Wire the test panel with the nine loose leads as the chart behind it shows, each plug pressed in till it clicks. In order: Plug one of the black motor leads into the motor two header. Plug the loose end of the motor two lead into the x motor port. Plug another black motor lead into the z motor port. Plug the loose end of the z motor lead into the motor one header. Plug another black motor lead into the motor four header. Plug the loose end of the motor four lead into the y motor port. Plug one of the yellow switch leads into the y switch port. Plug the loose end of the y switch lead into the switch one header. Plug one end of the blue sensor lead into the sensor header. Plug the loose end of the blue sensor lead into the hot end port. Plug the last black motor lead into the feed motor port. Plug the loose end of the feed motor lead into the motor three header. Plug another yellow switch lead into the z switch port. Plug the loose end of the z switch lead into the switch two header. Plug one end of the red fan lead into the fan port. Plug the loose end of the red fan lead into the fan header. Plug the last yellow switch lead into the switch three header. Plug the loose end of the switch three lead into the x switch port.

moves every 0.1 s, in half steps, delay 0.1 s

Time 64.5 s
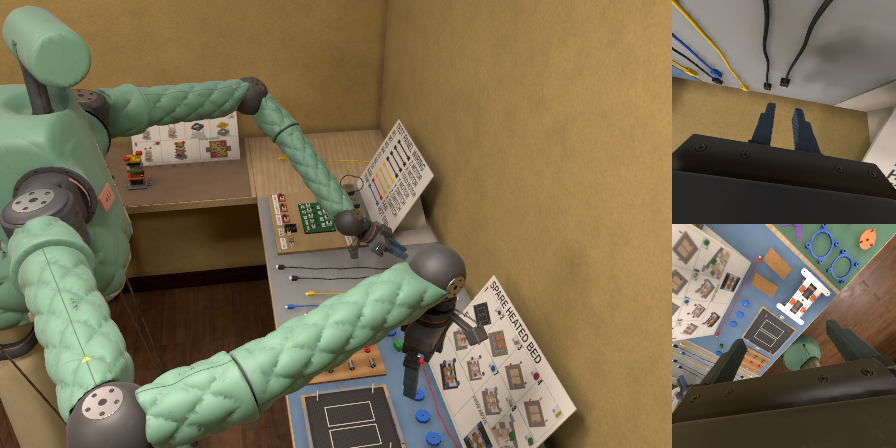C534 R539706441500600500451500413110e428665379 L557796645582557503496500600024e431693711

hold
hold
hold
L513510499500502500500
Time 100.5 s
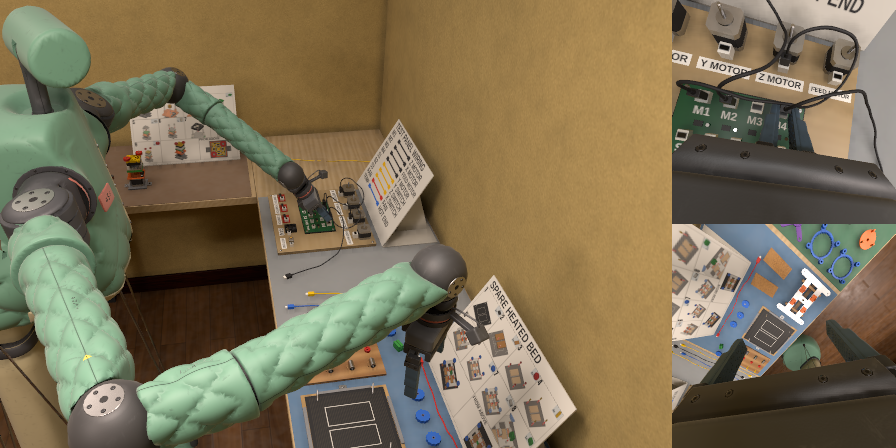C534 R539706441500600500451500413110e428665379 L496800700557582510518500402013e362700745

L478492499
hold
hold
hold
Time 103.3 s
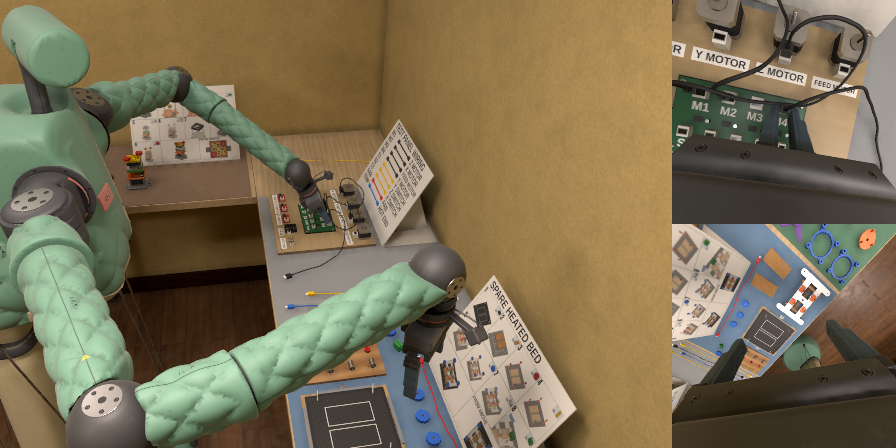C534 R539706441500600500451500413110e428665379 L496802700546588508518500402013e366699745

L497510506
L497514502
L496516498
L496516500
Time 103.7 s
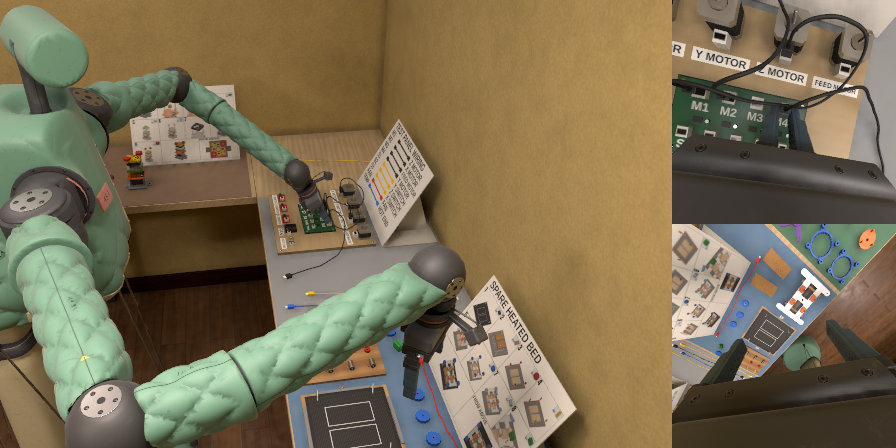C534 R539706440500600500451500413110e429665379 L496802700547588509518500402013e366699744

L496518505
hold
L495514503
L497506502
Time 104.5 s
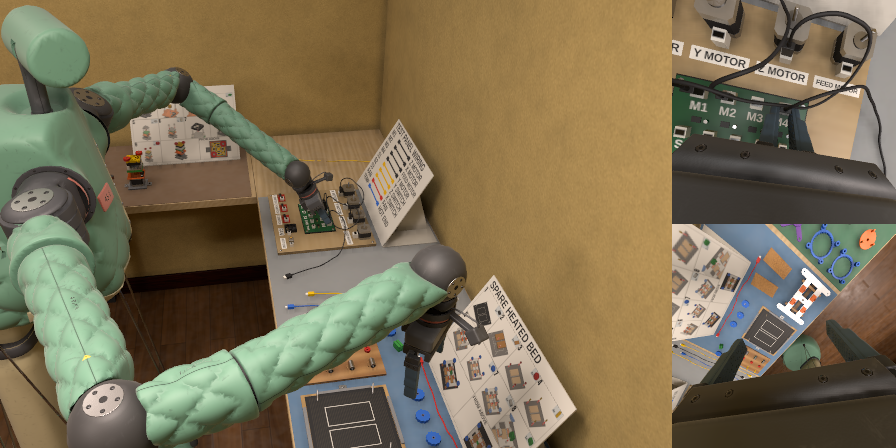C534 R539706441500600500451500413110e429665379 L496803700546588508518500402013e366700744

L497506502
L496512500
L494520501
L494526501
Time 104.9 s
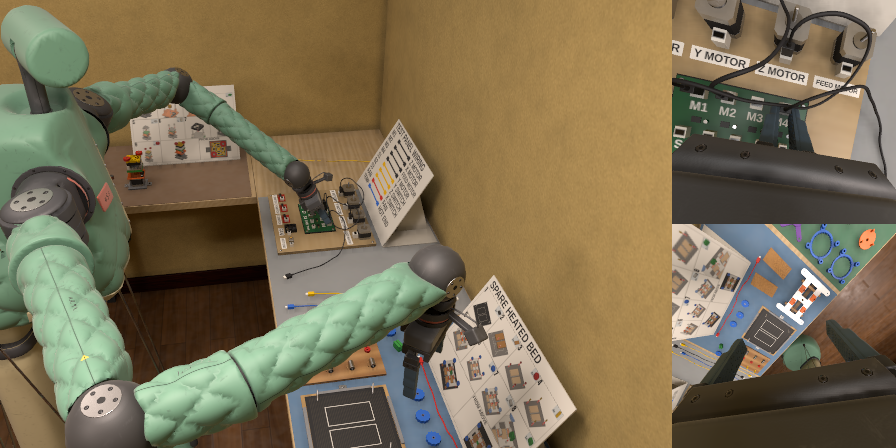C534 R539706440500600500451500413110e428665379 L496803700547588509518500402013e366700744

L494528501
L494524501
L496512500
L497500502
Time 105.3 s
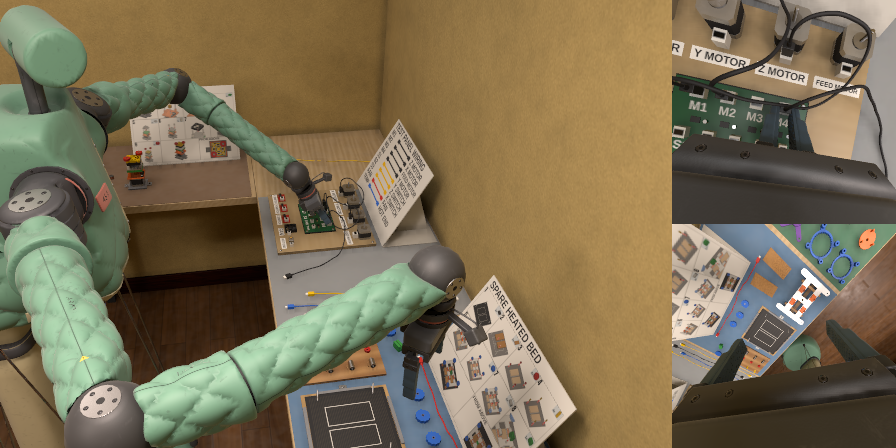C534 R539706440500600500451500413110e429665379 L496803700548587509518500402013e366700744

L498498501
hold
hold
hold
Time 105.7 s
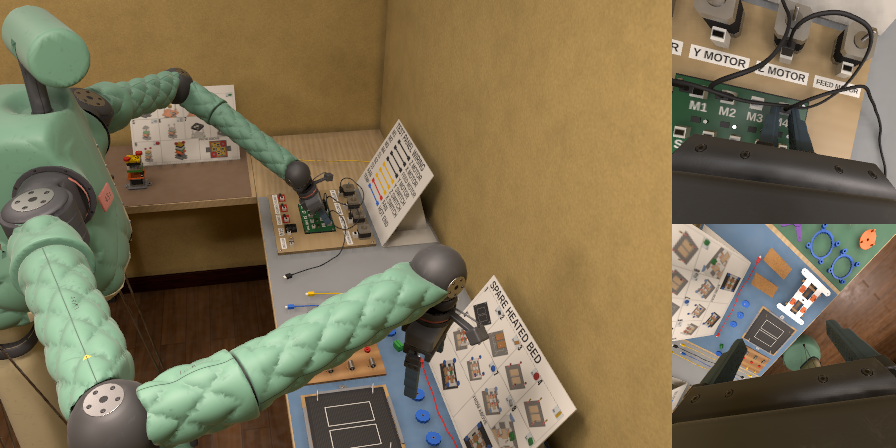C534 R539706441500600500451500413110e429665379 L496803700546588508518500402013e366700744

L497498502500500500511
hold
hold
hold
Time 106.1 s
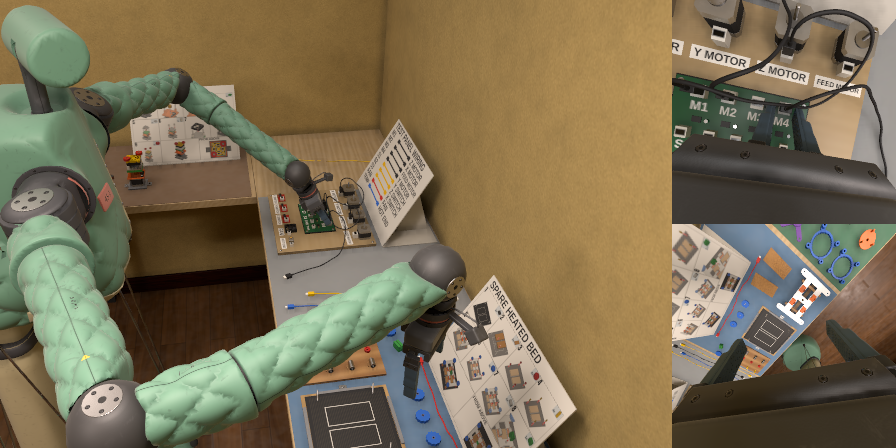C534 R539706441500600500451500413110e428665379 L495803700546588508518500402024e366700744

L497496499
L487490498
L476480495
L476454495e490482506
L484426496e491470508
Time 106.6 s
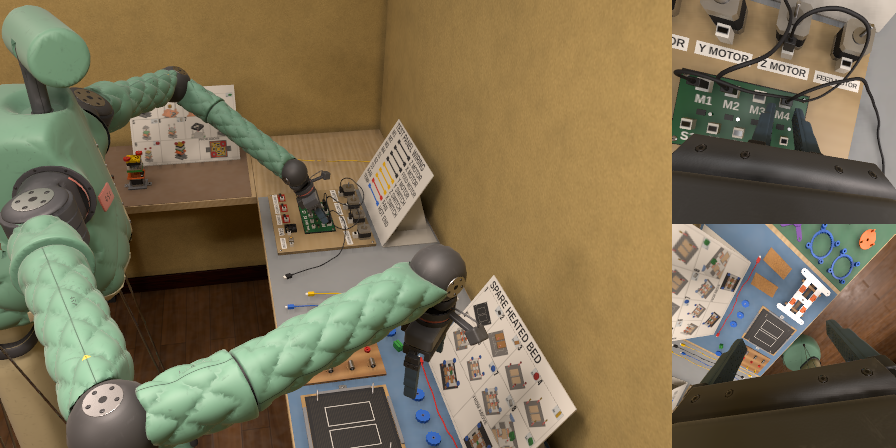C534 R539706441500600500451500413110e428665379 L492801700546588509518500402024e364699745

L486398485499498510500e500464507
L483390468497494523500e520466502
L480400447492490537500
L477420425486488552500
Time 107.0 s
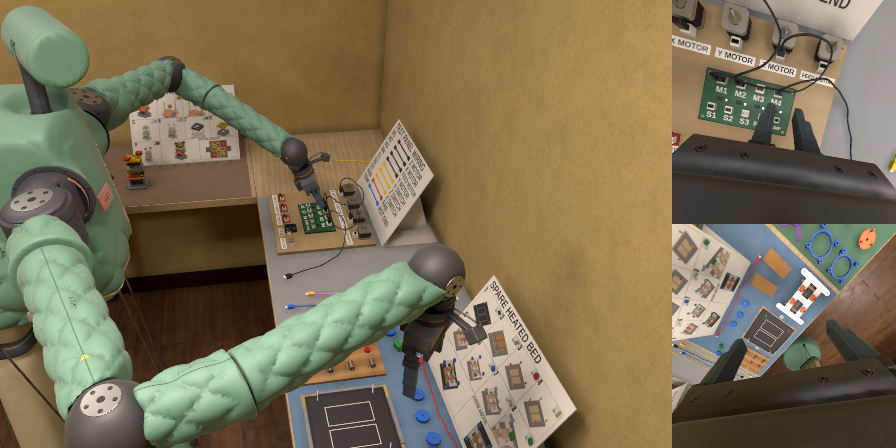C534 R539706441500600500451500413110e428665379 L489780695537593508521501402024e362691747

L473446407483486561500
L470472397482486564500
L467492392481484567500
L468504391477484567500e620530448
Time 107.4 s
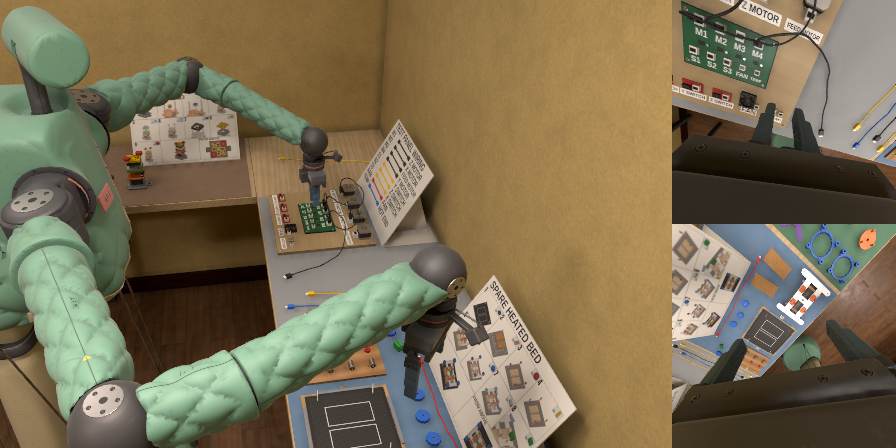C534 R539706441500600500451500413110e429665379 L484771676495600498531500405024e378690743

L469520395474484566500e611538444
L470534402475484564500
L472552410474484562500
L476564416473486557500
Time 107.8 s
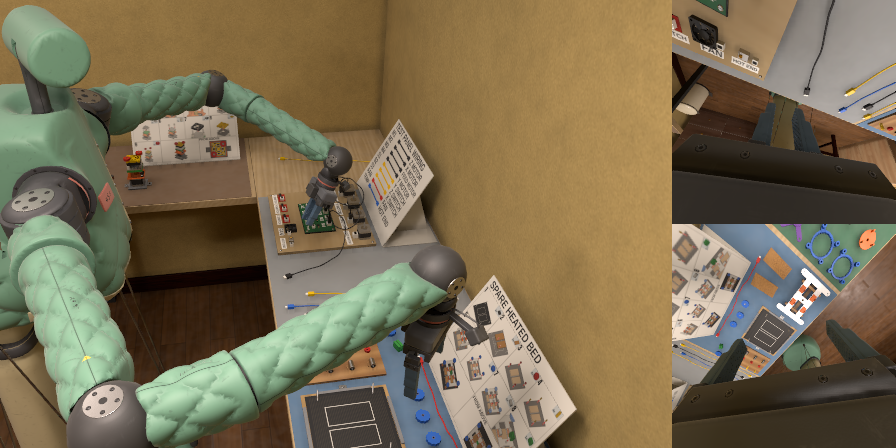C534 R539706441500600500451500413110e428665379 L478776655452585479542500409024e398697734

L481572428475488547500
L484574437478490538500
L487564454486492524500e539558452
L491548468493496511500
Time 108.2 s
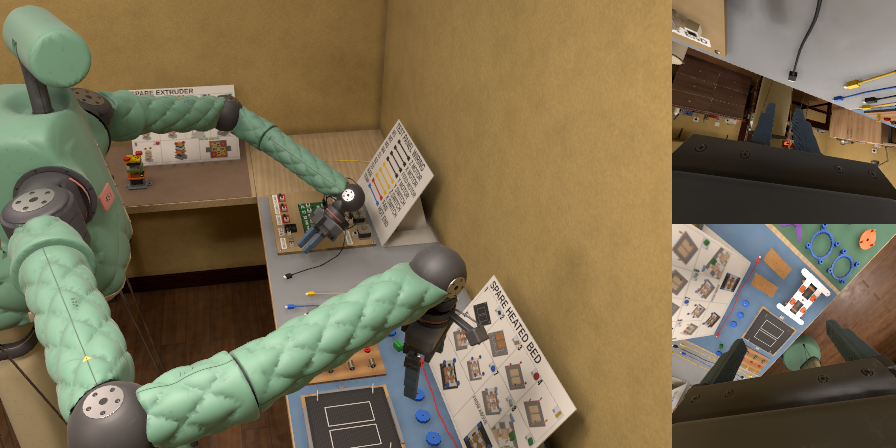C534 R539706441500600500451500413110e428665379 L475792640430560461549500413024e409713722

L495526484
hold
hold
L497498502500500500500
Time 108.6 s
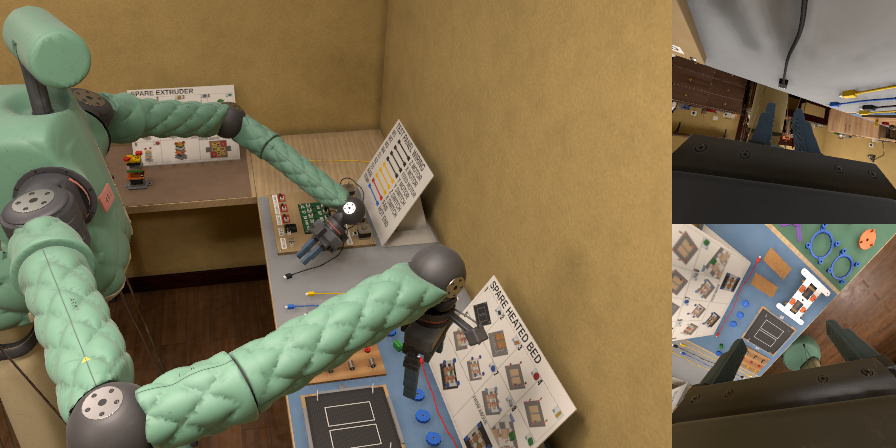C534 R539706440500600500451500413110e428665379 L475797637429558459550500413024e411718719

L496500500
L482510497500496500500
L467524491500492500500
L456538489498490501500
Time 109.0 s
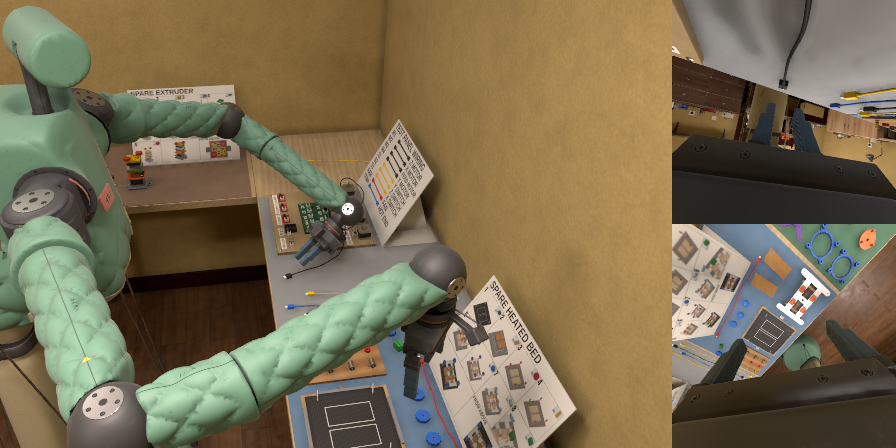C534 R539706441500600500451500413110e428665379 L472799636430557458551500414024e411718719

L460546487498492501500
L468544489500494500500
L482534492
L492520498
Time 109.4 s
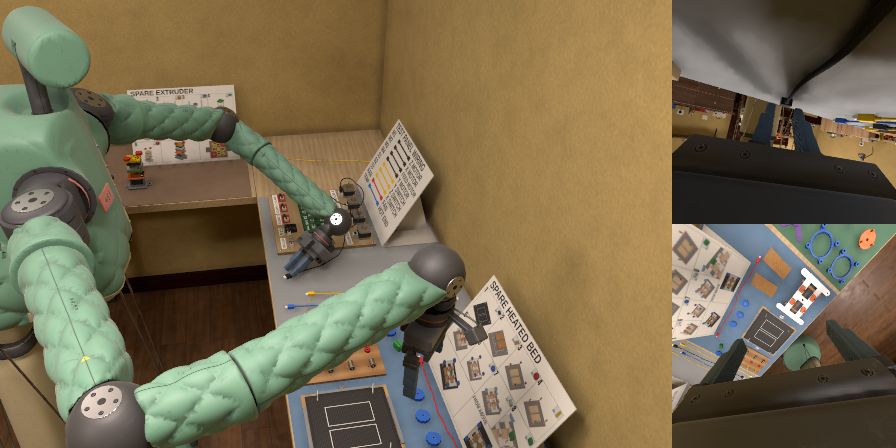C534 R539706441500600500451500413110e428665379 L465808633432557454556500417024e406723720

hold
L498500501499500498475
hold
hold
